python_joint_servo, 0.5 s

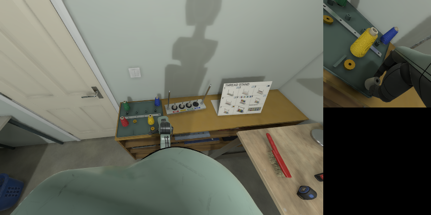R joints -24 -10 120 0 -73 -8, 460 185 53, 5 -7 -100, 86 51 0, 9, tips 19 35 148, 21 74 150, 8 53 83, -13 49 73. Torso joints 744. Base. Head 24 54. Camera 97 30 865, 54 24 -81, 41 -91 0
arm.servo_j([-0.420, -0.175, 2.096, -0.001, -1.267, -0.141])
arm.gripper.move(0.009)
arm.move_thumb(0.019, 0.035, 0.148)
arm.move_index(0.021, 0.074, 0.150)
arm.move_middle(0.008, 0.053, 0.083)
arm.move_ring(-0.013, 0.049, 0.073)
torso.move(0.744)
base.move(0.000, 0.000, 0.000)
head.move(0.420, 0.937)

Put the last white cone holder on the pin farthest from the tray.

arm.servo_j([-0.420, -0.156, 2.158, -0.001, -1.351, -0.141])
arm.gripper.move(0.000)
arm.move_thumb(0.020, 0.049, 0.145)
arm.move_index(0.023, 0.062, 0.146)
arm.move_middle(0.008, 0.053, 0.077)
arm.move_ring(-0.013, 0.050, 0.069)
